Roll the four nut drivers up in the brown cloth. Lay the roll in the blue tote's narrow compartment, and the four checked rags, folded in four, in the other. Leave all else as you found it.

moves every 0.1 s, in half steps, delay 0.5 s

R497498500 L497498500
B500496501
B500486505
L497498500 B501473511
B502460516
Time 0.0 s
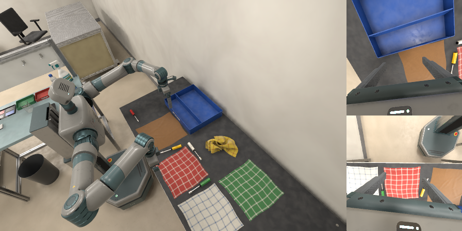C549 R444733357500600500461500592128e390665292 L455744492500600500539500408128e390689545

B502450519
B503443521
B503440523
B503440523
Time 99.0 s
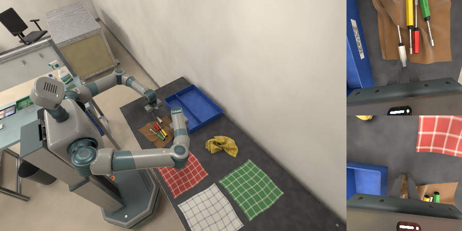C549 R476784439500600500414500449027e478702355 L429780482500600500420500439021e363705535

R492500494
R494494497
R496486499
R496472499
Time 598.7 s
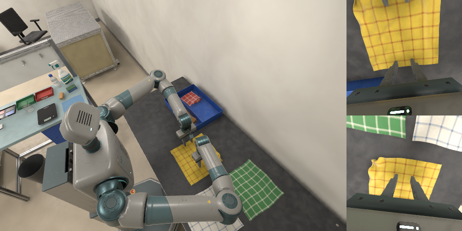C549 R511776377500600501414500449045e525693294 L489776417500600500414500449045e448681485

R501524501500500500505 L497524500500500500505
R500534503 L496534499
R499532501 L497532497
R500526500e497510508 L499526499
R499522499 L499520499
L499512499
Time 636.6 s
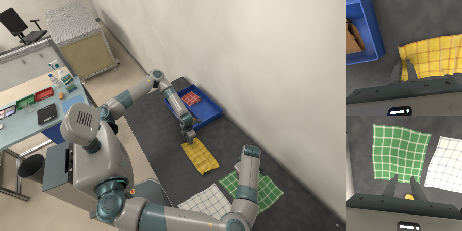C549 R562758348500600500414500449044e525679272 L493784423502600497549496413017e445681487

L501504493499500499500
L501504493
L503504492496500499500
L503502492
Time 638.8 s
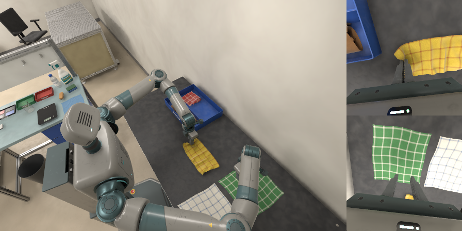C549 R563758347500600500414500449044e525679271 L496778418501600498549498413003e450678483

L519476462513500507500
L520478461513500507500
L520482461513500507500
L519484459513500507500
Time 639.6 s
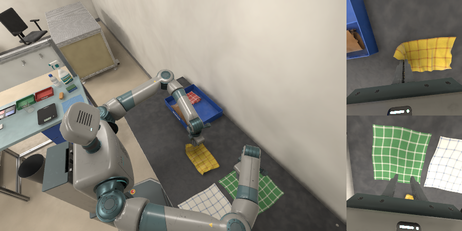C549 R563758347500600500414500449044e525679271 L502768406493599512549514414003e465671467

L522504459514500509500
L520506458514502509500e535510413
L519508459515502507500
L519510459515502507500
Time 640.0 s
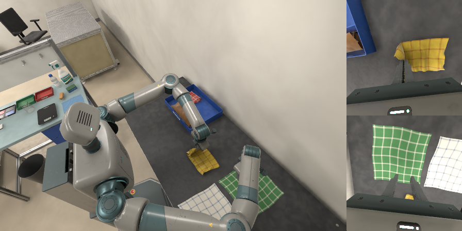C549 R563758347500600500414500449044e525679271 L506767399488597520548523415003e473670454

L519510462514502506500
L516512465513502507500
L515512469513502507500
L513512470511502506500
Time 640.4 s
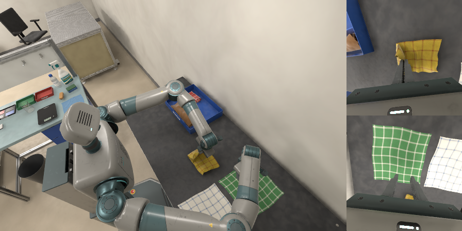C549 R563758347500600500414500449044e525678271 L510769392483594528546533418003e479672439

L512514475511502506500
L510516476510502504500
L509518477511502506500
L509518477510502504500
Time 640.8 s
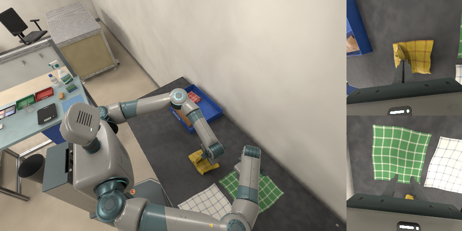C549 R563758347500600501414500449044e525679271 L513771386479591536543542420003e483676426

L507514482507502504500
L506510486506502503500
hold
hold
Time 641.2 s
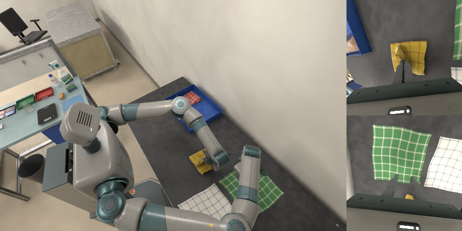C549 R563758347500600501414500449044e525678272 L516774381475587542541549423003e484680415

hold
hold
R506498492
R516498479500500500503
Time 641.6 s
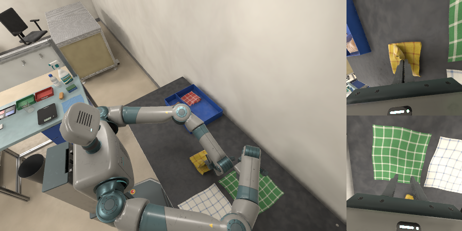C549 R563758347500600501414500449044e525678272 L517776378473585546538553424003e484684407

R530498459
R540498447
R549498438
R550498437e497500486 L497498500
R550498437e499500490 L499500496
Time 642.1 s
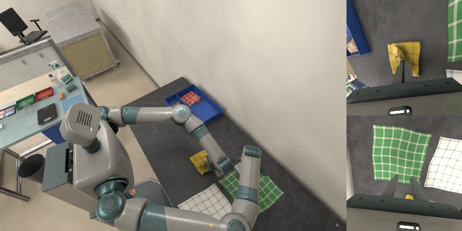C549 R564758346500600500414500449047e525679271 L517776378474585546538553424003e484684407

R550496437499500499503e497500489 L502504490501500501500
R550498437e499502493 L503506486
R549498438 L503506483501502504500
R542496448 L504504482
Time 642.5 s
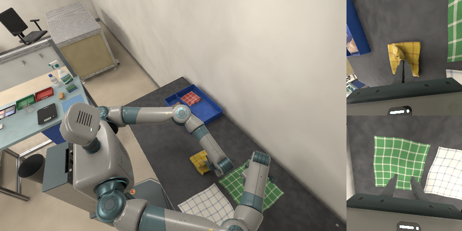C549 R572758336500600501414500449047e524679267 L517776378474585546538553424003e484684407

R532496461 L503506483
R517496478 L503506483
L504504484
L503502489
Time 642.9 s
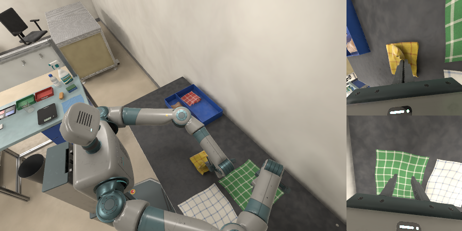C549 R581758326500600500414500449050e523679264 L518777376473584547538554425003e484686403

hold
hold
hold
hold
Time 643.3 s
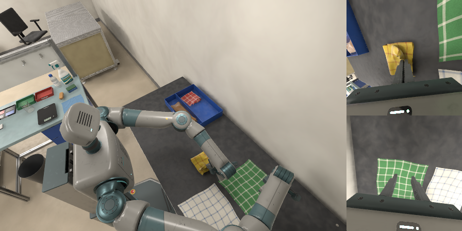C549 R586758320500600500414500449050e523679263 L520778373472584547537554425003e484688398

L497498500499500499509
L497496500497500497517
L499494499496500496500
L500494497494500497504
L500496494493500496500
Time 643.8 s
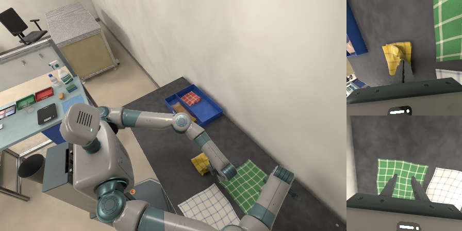C549 R586758320500600500414500449050e523679263 L520779372472584547537554425003e484689397

L501496493492500494500
L503498492492500494500
L504498490490500496500e501494504
L506500486489500494500
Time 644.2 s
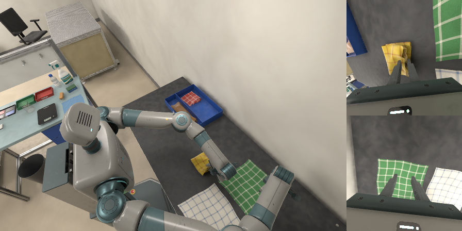C549 R586758320500600500414500449050e523679263 L520778372474585545538552423024e484688399

L507498482487500493503
L507498479486500491500
L509496477485500490500
L510496476482500490500
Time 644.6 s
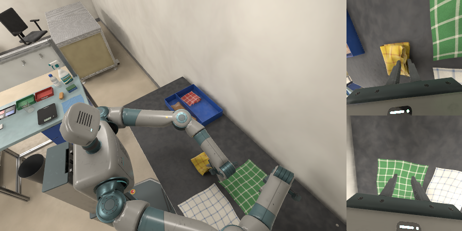C549 R586758320500600500414500449050e523679263 L521778370476588541539547421024e484686401

L513494473480500488500
L513490473478500488500
L513484476476500487506
L507474485476500487500
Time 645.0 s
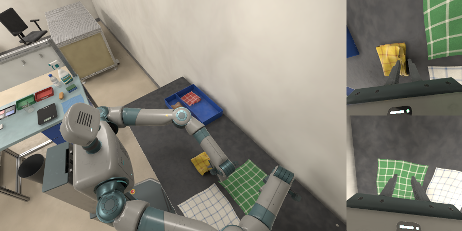C549 R586758320500600500414500449050e523679263 L523778367480592534541539418027e484685404

L500466497476500487503
L493464510478500488500e493472576
L487468521480500488500
L483480531486500491500
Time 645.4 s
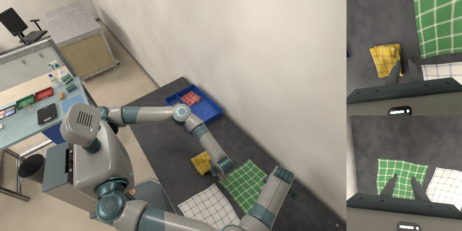C549 R586758320500600500414500449050e523679263 L526777362487597523543526414033e484683410

L480492537489500494500
L481500535
L484502527
L488502517
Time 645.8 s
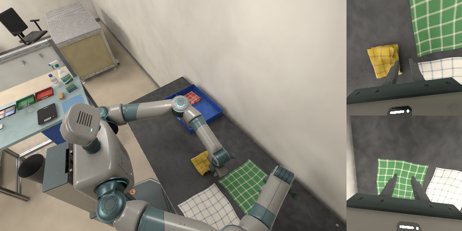C549 R586758320500600500414500449050e523679263 L526772363495599510545511411036e483678423

L494500508500500500500
L496498504
hold
hold
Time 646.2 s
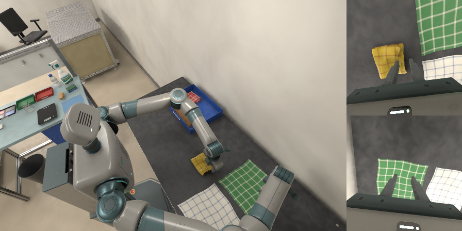C549 R586758320500600500414500449050e523679263 L523771368498600505545505411036e481677433

L497510506500500500504
L496524510499500499506
L493536513
L494538511499500499508
L496536507
